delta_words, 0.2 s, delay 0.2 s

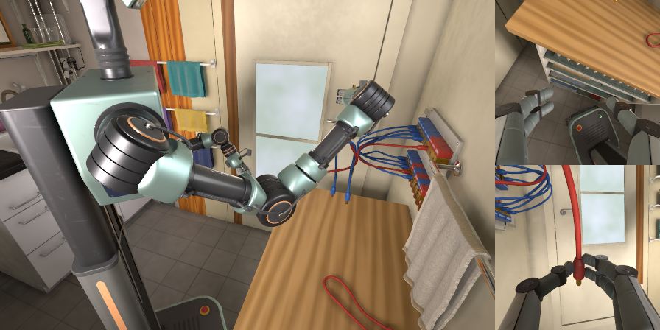R 324 214 772, 22 21 95, -97 0 22, 10, tips 0 -12 144, 12 14 146, -12 15 146. L -6 617 896, 48 84 -24, -8 -23 -97, 79, tips 0 52 146, 12 -44 147, -12 -44 147. Base. Camera 1523, -1 51 86, 100 2 0

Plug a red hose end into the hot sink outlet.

R left 13 up 2 away 1 ccw 6 close 10t500530480i500474487m500472486 L right 92 up 45 away 3 tipnear 4 cw 17 tipright 24 close 29t500486500i500515500m500515500 B500500500
